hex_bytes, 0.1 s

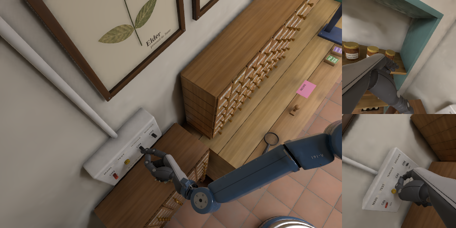R -221 799 165, -99 16 -5, 1 35 94, 0, tips 47 111 134, 29 157 172, 8 57 91, -14 53 83, -32 53 77. L -44 516 -226, -65 60 46, 58 0 81, 136, tips 21 15 175, 30 -148 177, 6 -149 178, -18 -150 173, -40 -147 146. Camera 1255, -11 89 45, 99 13 0

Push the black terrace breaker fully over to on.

78C7CD7BB8007C9804FFF8008008008008008008008008008008008008008008008007FF800800800800000800800800800800800800800800800800800800800800
